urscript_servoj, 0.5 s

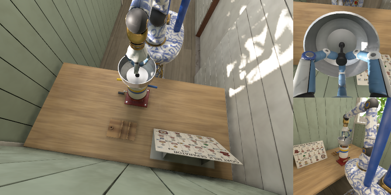R joints 17 6 10 106 -1 68 -72, 442 -53 383, 0 0 -100, 43 90 0, 20, tips 0 -20 132, 15 8 131, -15 9 132. Torso joints 574. Base. Camera 833 23 942, -39 -1 -92, -16 98 6
servoj([0.2936, 0.1116, 0.1669, 1.8528, -0.0166, 1.1822, -1.2488])
rq_move(219)
set_thumb([0.000, -0.020, 0.132])
set_index([0.015, 0.008, 0.131])
set_middle([-0.015, 0.009, 0.132])
set_torso([0.574])
set_base([0.000, 0.000, 0.0000])

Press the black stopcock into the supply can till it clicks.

servoj([0.2891, 0.1335, 0.1672, 1.9059, -0.0218, 1.1071, -1.2411])
rq_move(245)
set_thumb([0.000, -0.013, 0.127])
set_index([0.005, 0.002, 0.123])
set_middle([-0.005, 0.003, 0.124])
set_base([0.000, 0.000, -0.0001])
